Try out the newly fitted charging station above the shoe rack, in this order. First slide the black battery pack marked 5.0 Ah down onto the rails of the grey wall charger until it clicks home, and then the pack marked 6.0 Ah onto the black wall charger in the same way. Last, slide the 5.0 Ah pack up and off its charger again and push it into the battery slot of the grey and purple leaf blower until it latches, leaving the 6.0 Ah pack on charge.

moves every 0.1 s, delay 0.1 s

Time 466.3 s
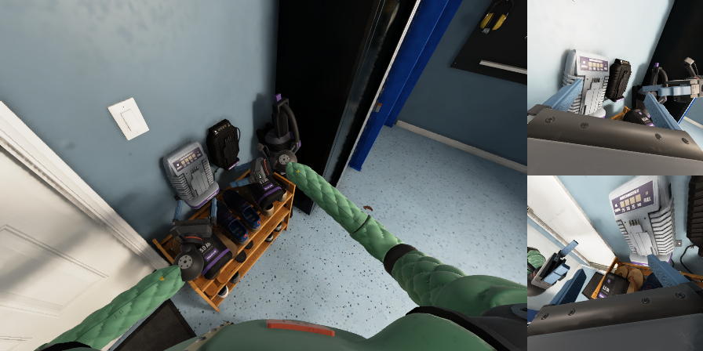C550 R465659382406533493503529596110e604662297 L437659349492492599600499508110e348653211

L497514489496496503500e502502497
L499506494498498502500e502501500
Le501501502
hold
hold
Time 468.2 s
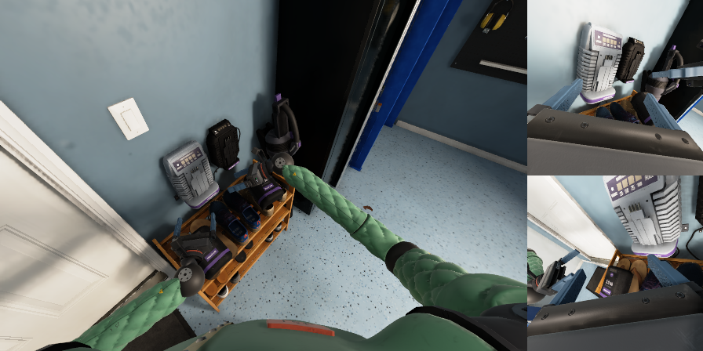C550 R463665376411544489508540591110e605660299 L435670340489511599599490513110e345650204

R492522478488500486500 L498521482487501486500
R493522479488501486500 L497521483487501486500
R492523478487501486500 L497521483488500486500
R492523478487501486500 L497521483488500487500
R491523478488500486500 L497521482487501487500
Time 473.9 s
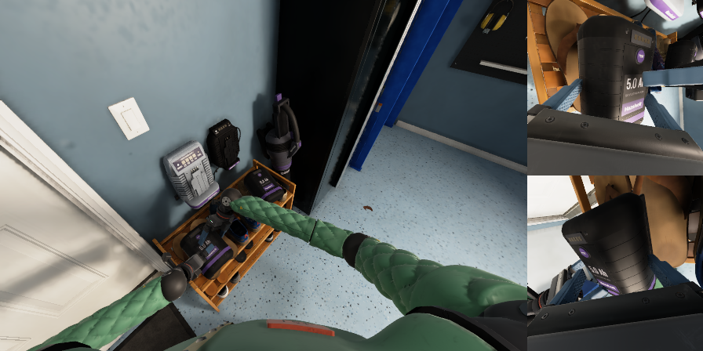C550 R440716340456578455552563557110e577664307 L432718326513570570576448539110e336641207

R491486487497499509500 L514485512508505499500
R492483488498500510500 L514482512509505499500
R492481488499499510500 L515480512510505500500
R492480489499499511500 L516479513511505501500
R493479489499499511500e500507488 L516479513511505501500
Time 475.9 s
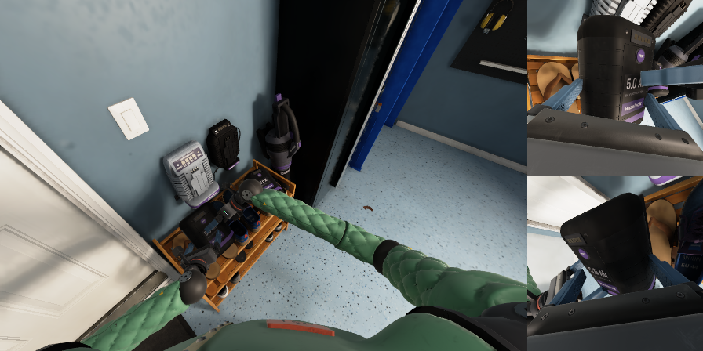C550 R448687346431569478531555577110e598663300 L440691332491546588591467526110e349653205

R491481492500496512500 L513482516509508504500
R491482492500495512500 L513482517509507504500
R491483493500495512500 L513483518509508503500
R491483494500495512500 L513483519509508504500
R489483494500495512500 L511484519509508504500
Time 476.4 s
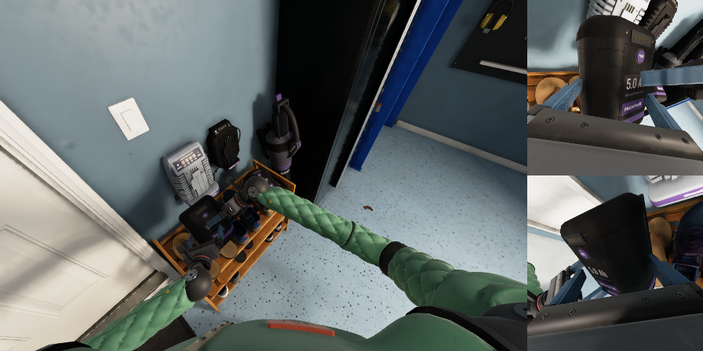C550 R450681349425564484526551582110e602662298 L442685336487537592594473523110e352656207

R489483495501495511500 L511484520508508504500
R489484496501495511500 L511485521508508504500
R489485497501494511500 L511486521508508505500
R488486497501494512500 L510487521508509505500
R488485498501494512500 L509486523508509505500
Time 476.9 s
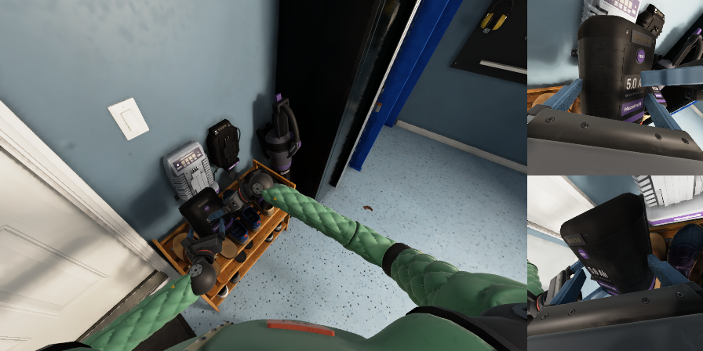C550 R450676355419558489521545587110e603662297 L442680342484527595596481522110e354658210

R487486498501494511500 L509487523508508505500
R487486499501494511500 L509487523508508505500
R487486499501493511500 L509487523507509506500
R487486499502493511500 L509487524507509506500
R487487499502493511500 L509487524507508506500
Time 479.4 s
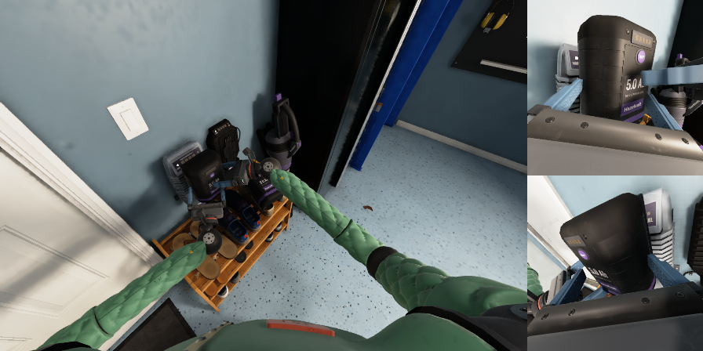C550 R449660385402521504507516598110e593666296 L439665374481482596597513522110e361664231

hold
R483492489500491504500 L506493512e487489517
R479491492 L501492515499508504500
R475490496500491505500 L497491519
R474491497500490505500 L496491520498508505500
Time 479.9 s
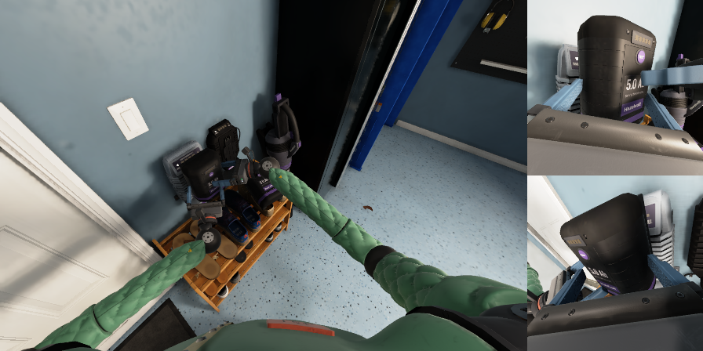C550 R447660387402520503507516599110e589666298 L436665376481482596597514522110e359662233

R474491496 L496491519
R476491495500491505500 L497492517499507504500
R478491493 L500493516
R480492493 L503494515
R482495491 L505497513
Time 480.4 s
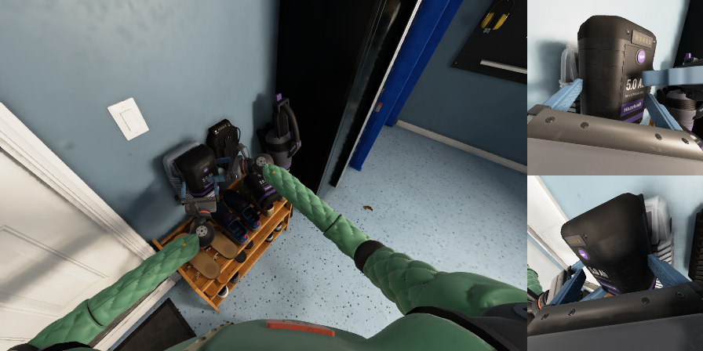C550 R441659391402518502505516599110e583666301 L431664380480482596596515523110e357660235

R484500490 L506501511
R486502488 L507504511
R487504487 L507505511
R487505487 L507506511
R487506487 L507507511
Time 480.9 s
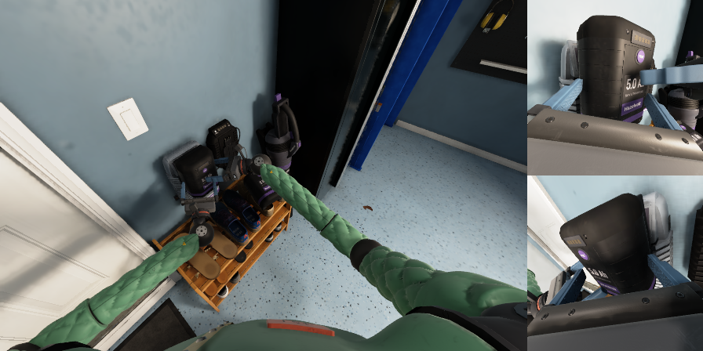C550 R439663393402518502505516599110e581667301 L429668381480481596596516523110e357661235

R487506487 L507508511
R488508487 L507510510
R488510487 L508512510
R488511487 L508513510
R488511487 L508513510
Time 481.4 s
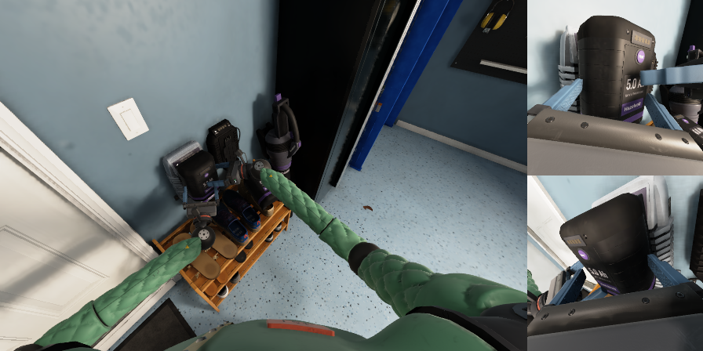C550 R439671393402518502505516599110e579668299 L430676381480481596596516523110e360663234

R488511487 L508513510
R488510487 L508512510
R488510486 L508511510e494494515
R488506486 L508507510
R488502487 L509503510
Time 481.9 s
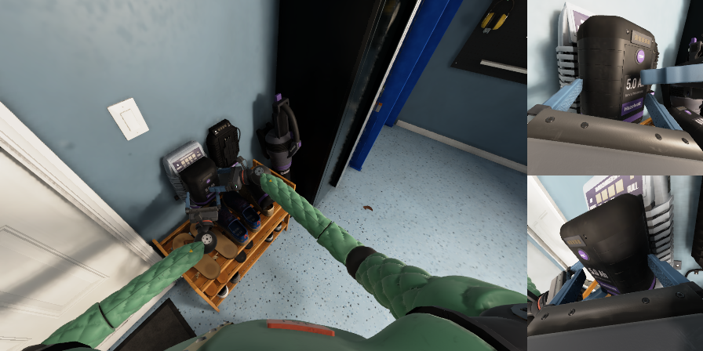C550 R440680392402518502505516599110e578670296 L430685381480481596596516523110e361664235

R488500487 L509502510
R488502487 L509503510
R488504487 L508505510
R487505487 L508507510
R487505487
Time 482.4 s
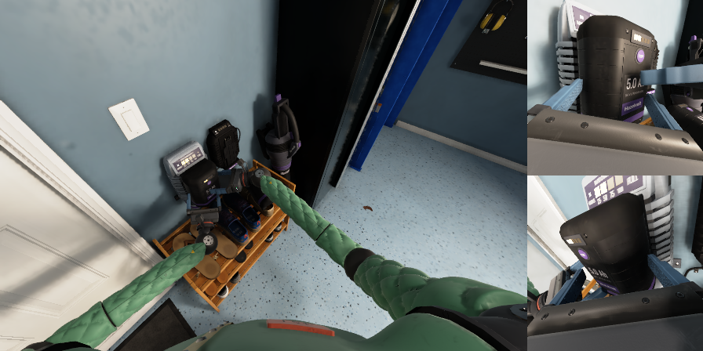C549 R439682394401517502505514599110e575671297 L429687382481479596596518523110e362664237

L508506510
hold
hold
R490503489496492500500 L508503507
R493501490496492499500 L508502504496509497500
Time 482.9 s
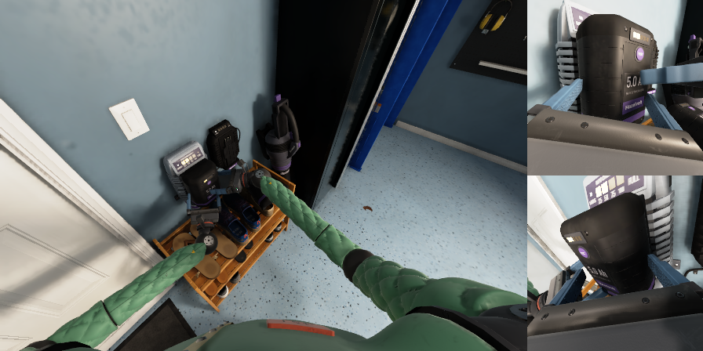C549 R439682395401516503505513599110e575671297 L429687383481478596595519524110e362665238

R498499493 L506500500496509496500
R502498496496493499500 L503498496
R506496500497495499500 L500494493497507498500
R510494502e499496507 L498494489
R516495497 L504495484
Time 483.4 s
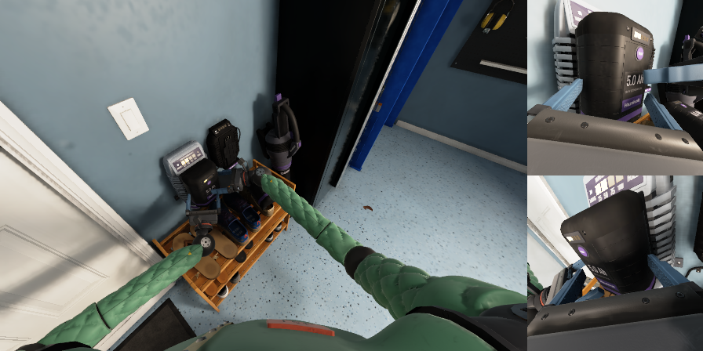C550 R441682393402518498500516599110e577669298 L430687379487482597597516516110e357661233

R521496488 L515496480
R530496477 L528496474
R538497470499500500500 L538497469500500499500
R545498472496500497500 L545497471497501497500
R548497479493501494500 L547496478493501494500e523515494
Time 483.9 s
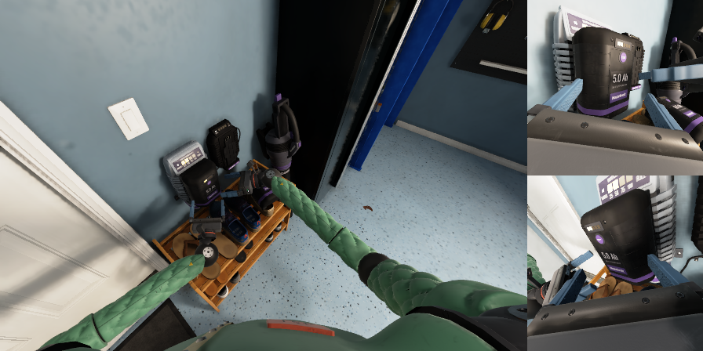C550 R456680384402518497500517599110e594670289 L442685367488483598598515514110e362665227

R544498495490501491500 L541496492490502491500e522513502
R538500508487501489500 L535497503487502489500e521512507
R535499516485502488500 L532497510485503487500
R534499516485502487500 L531497511485502487500
R533500514485502487500 L529497511486502487500
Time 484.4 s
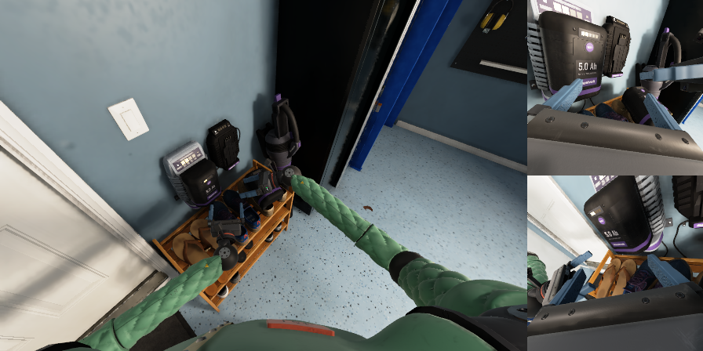C550 R476681385406535494508537593110e611660294 L460684367491506599600499509110e373671230

R534499516485502487500 L530496511485503487500
R533500517486502487500e511480523 L527497513485503487500
R530501519486502487500 L526498515485503487500
R526504521485502487500 L521500518485502488500
R522504524485502487500 L518501521485502488500
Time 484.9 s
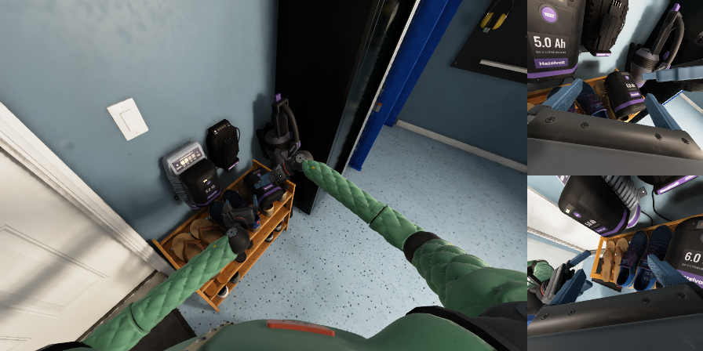C550 R492681395416553485522557579110e618649306 L475684374500533594597479508110e381674241

R520506526485502487500 L516503524485503487500
R518507527486502487500 L514504525485503487500
R517507526486502487500 L512505525485502487500
R518506528486502487500 L513504526485502487500
R519508527486502487500 L513505526485503487500
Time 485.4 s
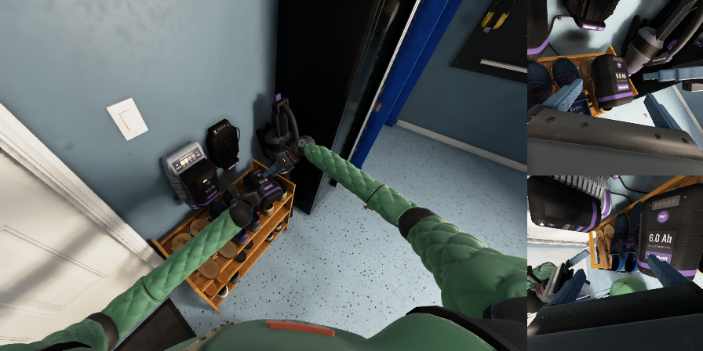C550 R503686408429564472539569561110e612639320 L483686387513556582591460513110e385673257

R519507528486502487500 L513505527485503487500
R518508527486502487500 L512506526485503488500
R516507525487502488500 L511506524486502489500
R513505519490502490500 L509504519489502490500
R509503512493501492500 L506503512493501493500
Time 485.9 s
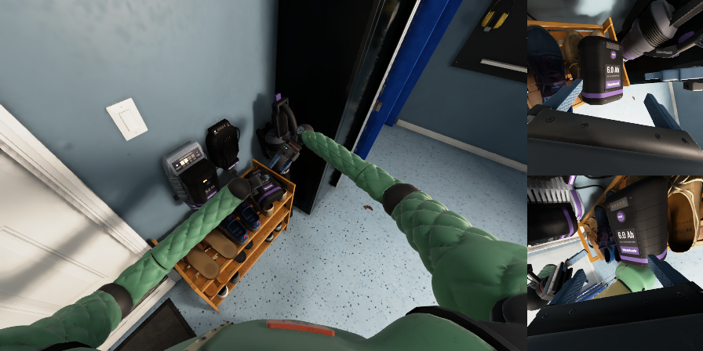C550 R512691422442569457556572541110e600629334 L490690400530570565581446522110e389668273

R505501505 L502500505496501497500
hold
R499498498500500500500
hold
hold
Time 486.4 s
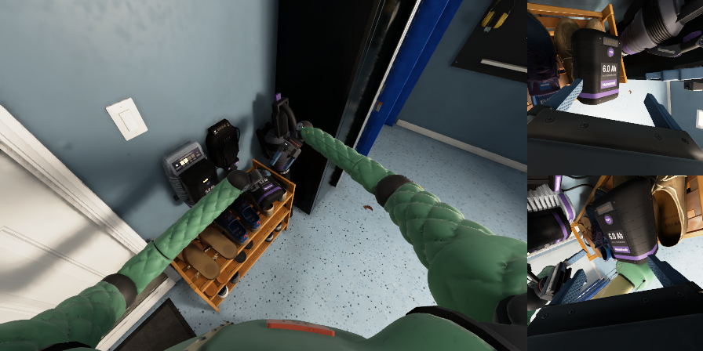C550 R514691425445570454560571537110e598628337 L491691402534572561579443524110e389667275

hold
L499499499
R498498499 L498499499
hold
hold
R499499499
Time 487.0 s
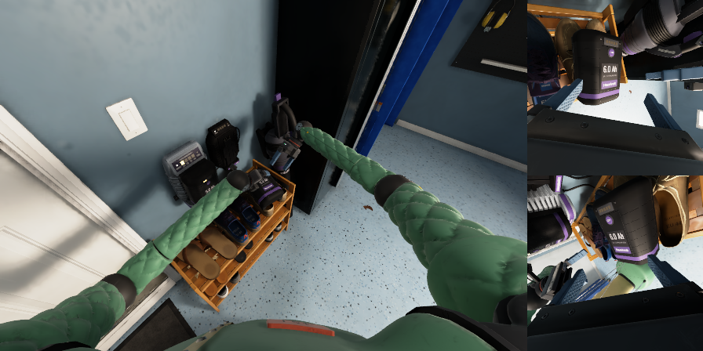C550 R514691425445570454560571537110e598628337 L490691402534572561579443523110e389667275

hold
Le499496506
R500498499 Le489488514
Le480480522
Le477476526
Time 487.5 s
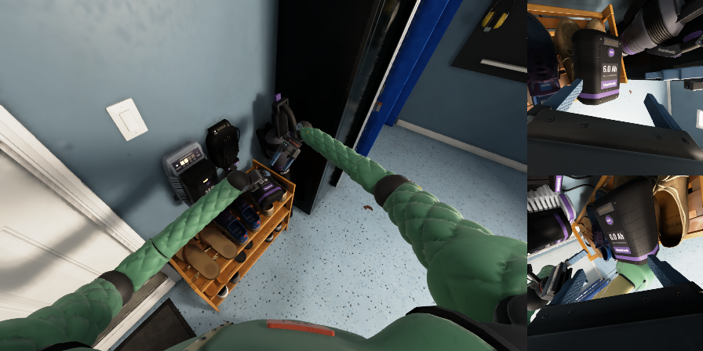C550 R514692425445570454560571537110e597628337 L491691402534572561579443524110e384663279

Le478475526
Le480475526
L500498499e482474526
Le484473526
Le489479520
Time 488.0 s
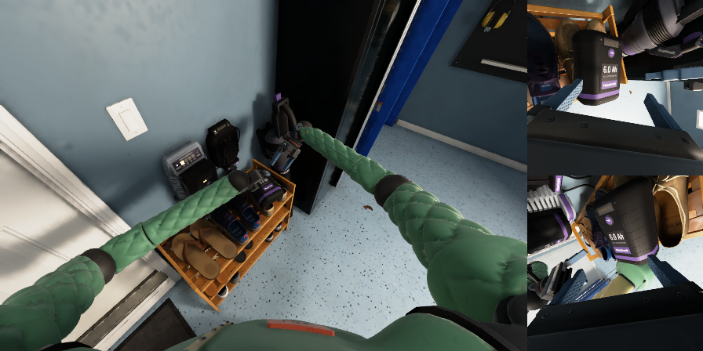C550 R514692425445570454560571537110e598628336 L491691402534572561579443523110e373651290

L499499499
hold
hold
R496505499 L500505502
R491514499 L500514505501500500500
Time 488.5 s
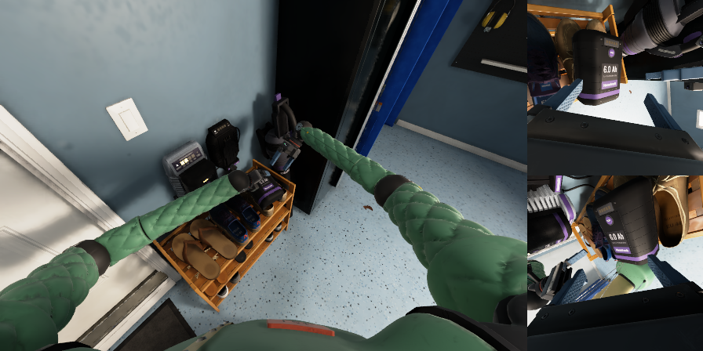C550 R513692425445570455560571537110e597628337 L490692403534572561579443523110e372648292

R485525500501500501500 L499525510501500501500
R483531501 L499532512501500502500
R483532501501500501500 L498533512
R486529500501501501500 L498531509501500501500
R490524500 L498526506
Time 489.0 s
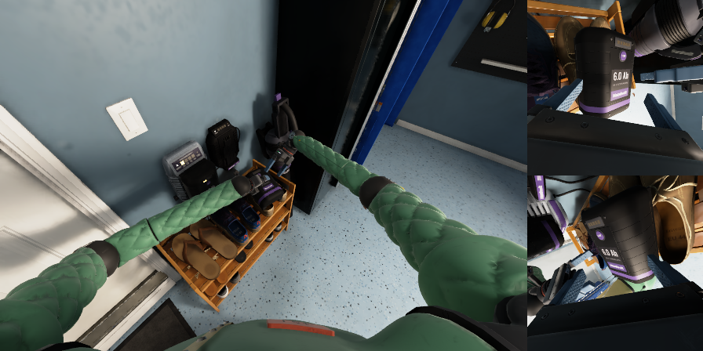C550 R506708425443569455558572538110e585632338 L490708408532572562580444523110e377651292

R492521499501500500500 L499522504
R494517500 L499518503
R494514499 L500514502
R495507498 L502508502
R494501495 L505502503
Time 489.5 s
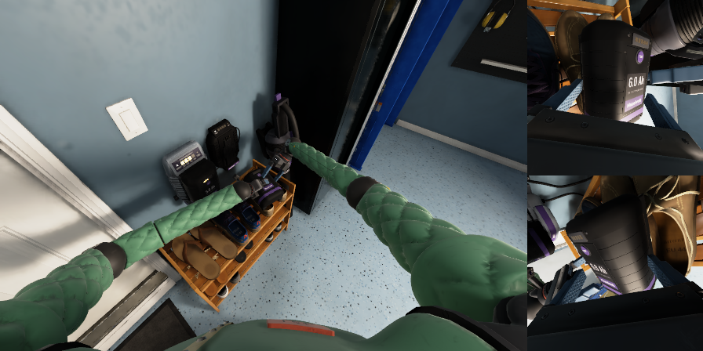C550 R502717425443569455558572538110e577633339 L490717411532572562580445523110e381653293

R495497494 L506499504
R493497493 L506499503
R491497493 L506498503
R489496492 L508498504
R488496491 L509498505
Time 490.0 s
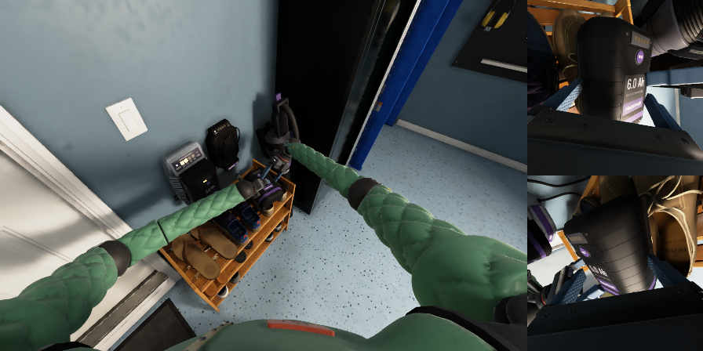C550 R502717425445572457560569540110e579634338 L491718412529573561581447525110e383653294

R487496491 L511497505
R486496490 L512497506
R485496490 L513497506
R484495490 L513496507
R484495489 L514496507
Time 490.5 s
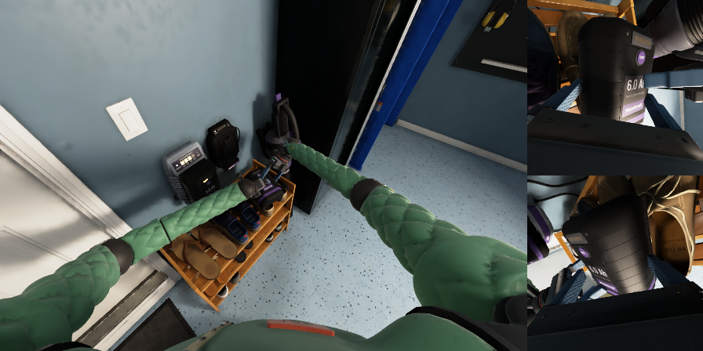C550 R502717424447574458562567541110e581634337 L491718412527575560582450527110e384653295

hold
hold
R485492489 L515491506
R486487488 L516486505
R487481488 L517479504
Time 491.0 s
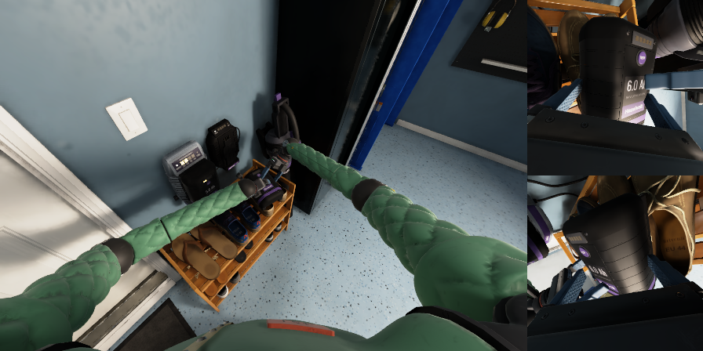C550 R502716423447574459562567540110e583634336 L491718411526576560582450528110e384653295

R487477488 L517472504
R487476488e488503500 L517471504
R487478488 L517473504
R487482488 L517477505
R486485489 L516480506
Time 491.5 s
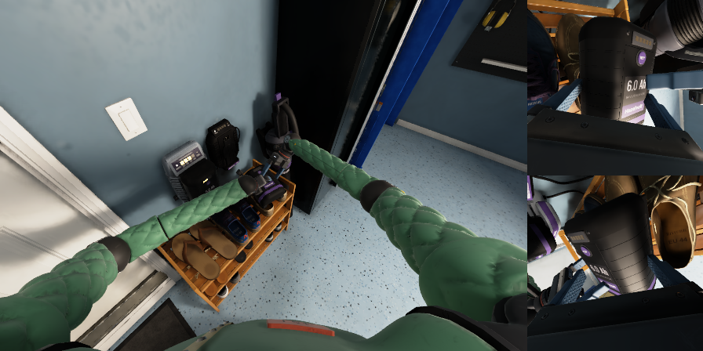C550 R503707422448575459563567541110e589633335 L493710410526576560582450528110e382651296

R485490490 L515485506
R484493490
hold
hold
R484492489497499508500 L514488506506504495500
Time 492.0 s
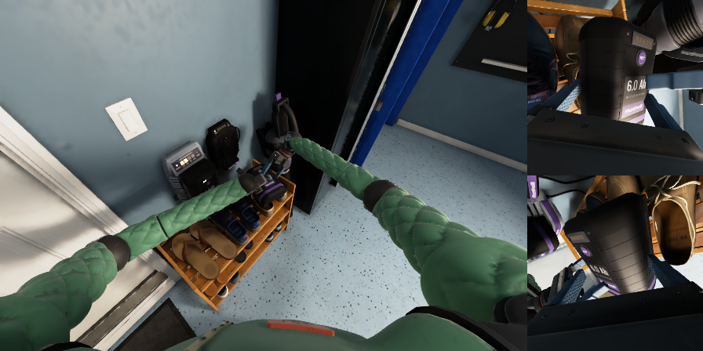C550 R504706422447574459563567540110e590633334 L493708410526576560582450528110e382651296

R484489489 L514485505507504496500
R484487489498499509500 L514483505508504496500
R484485489499499510500 L514481505508504497500
R484484488500499511500 L515480504509503498500
R485481488500498511500 L515478504510503498500
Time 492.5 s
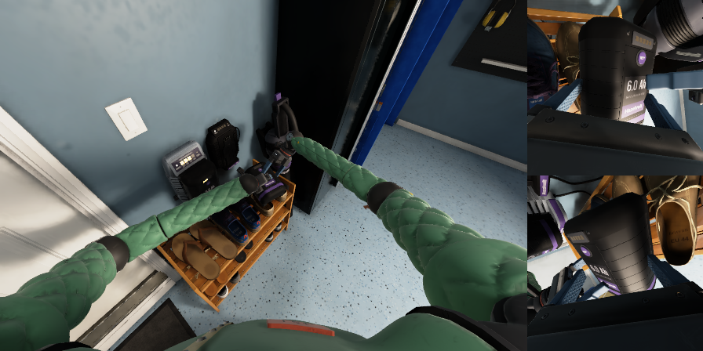C550 R504702421444574462559567544110e595634332 L493704409523574564584452525110e382651296

R484481488501498511500 L515478504510504499500
R484480488501498511500 L514476504510504499500e508503501
R484480487501498511500 L514477504510504499500
R485480487501498511500 L514478504510504499500
R485480487501497512500 L515477504510505499500
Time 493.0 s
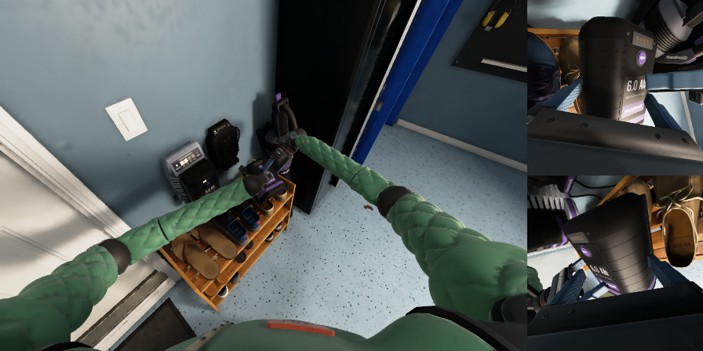C550 R504695420439573469554567552110e602634329 L493697408516569571587457523110e383653294

R485480487501497512500 L515478504510505499500
R484480487501497511500 L514478504510505500500
R484480487501497511500 L514478504510505500500
R484480487501496511500 L514478504510505500500
R484480487501496512500 L514478504510505500500
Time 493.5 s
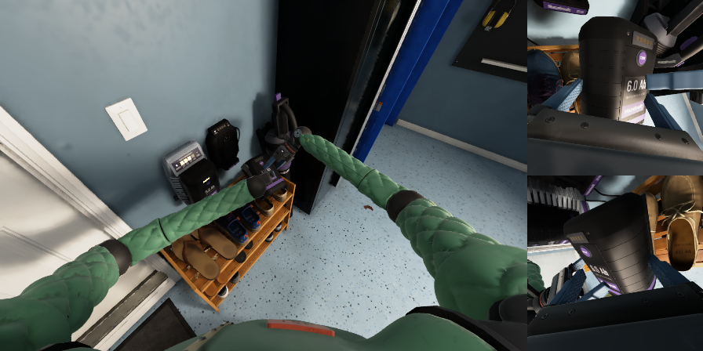C550 R504688419434571475547565559110e608635325 L494690407509563577590462520110e383653294

R483480488501496512500 L513478504510506500500
R484480487501496511500 L513479504510506500500
R483480487501496511500 L513479504510506500500
R484480487501496511500 L513479504510506501500
R483481487501496512500 L512480505509507501500
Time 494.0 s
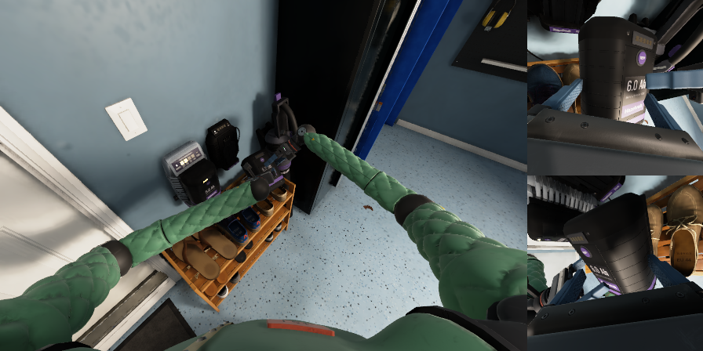C550 R504680418429568480541563566110e613636322 L494683406503555583593468518110e384654294

R482481488501496511500 L512481506509507501500
R482482488501495511500 L511481506509507501500
R481482488501494511500 L511481505509507502500
R481483488501495512500 L510482506509507502500
R480482489502495512500 L510482507509507502500
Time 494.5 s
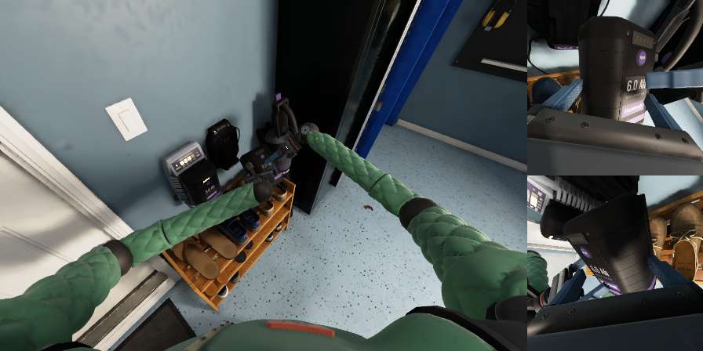C550 R503674417424563485535559572110e615637319 L493677406498547588595474516110e384654294

R480483489502494511500 L509483507509507502500
R479483489502494511500 L508483507509507502500
R478484489502494512500 L507484508509507503500
R478484489502494512500 L506485508509508503500
R478485490502494511500 L506485509508508503500
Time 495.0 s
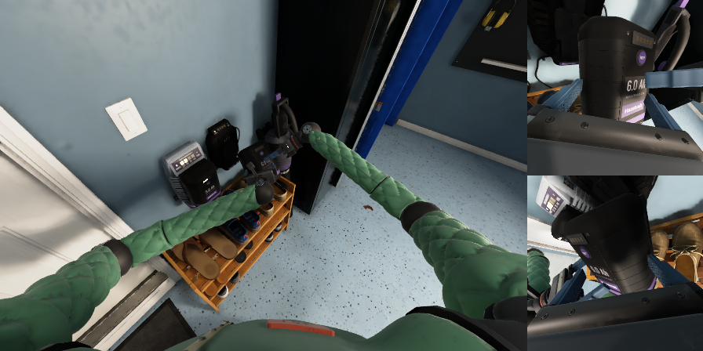C550 R501669418419558490529554579110e616638317 L491673406493538592597480516110e384654295

R477485490502494511500 L505486509508508503500
R477485491502494511500 L505486509508508503500
R476486491502493511500 L504487510508508504500
R476486491502493511500e473514503 L504487510508508504500
R476487491503493511500 L504487510508508504500
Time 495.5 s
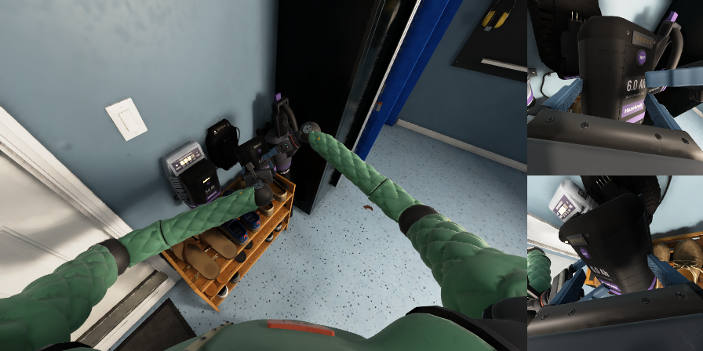C550 R498665419415553494524549584110e614641316 L487669408489528595598486515110e382653295

R476487491503493511500 L504487510507508504500
R476486491503493511500 L503487511507507504500
R475486491503493511500 L503488511507508504500
R476486491503493510500 L503488511507508504500
R475486491503492510500 L503488511507508505500
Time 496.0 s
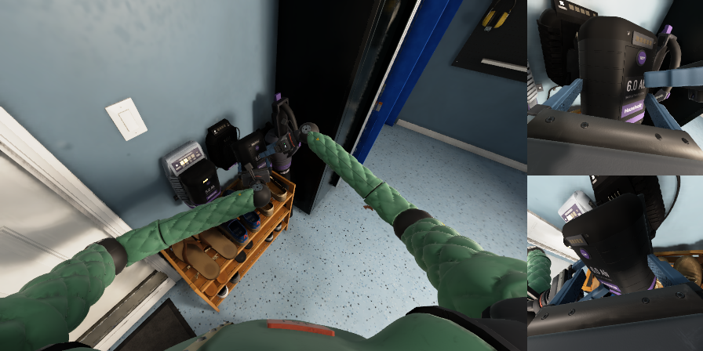C550 R494661421411546498520542589110e611644314 L483666409486517597598493516110e381652295

R476487491503492510500 L503488511507508505500
R476487490503492511500 L503488511506508505500
R476486490504492511500 L502488511506508505500
R475486490504492510500 L502488511506508506500
R475486491504491510500 L502488511506508506500
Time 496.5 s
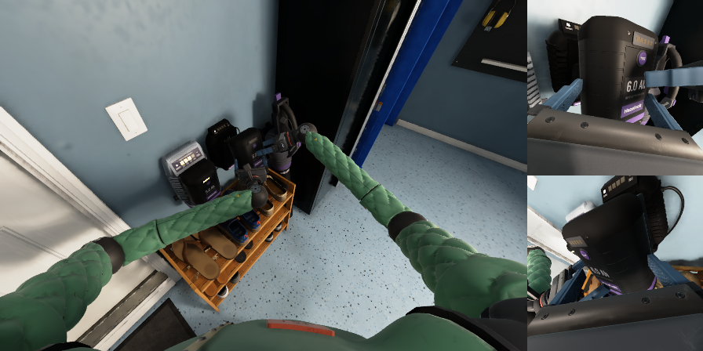C550 R490658422408539501515534593110e608647314 L479663411483507598598499517110e379650295

R476487491504491510500 L503487512506508506500
R476487491504491510500 L503488512506509506500
R476487491504491509500 L502488512506509506500
R475486490504491509500 L502488512506508506500
R476487490504491509500 L502487512505508506500
